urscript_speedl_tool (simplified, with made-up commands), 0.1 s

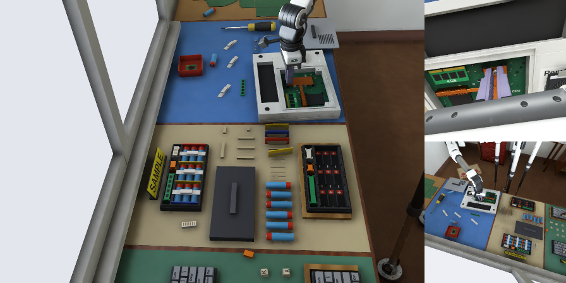R 184 877 1187, 0 100 0, -7 -1 100, 8. Base. Camera 1679, -5 69 72, 100 8 0

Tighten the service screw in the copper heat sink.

speedl(in_tool([0.000, 0.000, 0.000, 0.02, 0.02, 2.24]), a=5)
rq_move(255)
set_base([0.000, 0.000, 0.00])
